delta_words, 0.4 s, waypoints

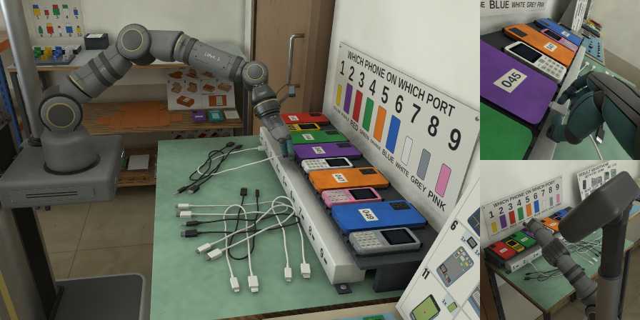R 129 437 848, 34 94 3, 11 -1 -99, 10, tips 11 23 90, 15 53 92, 6 37 53. Base. Camera 502, 1 46 89, 100 -1 0

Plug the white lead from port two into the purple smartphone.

R left 2 tipaway 0 close 1t503501501i499503500m500499508 B500500500
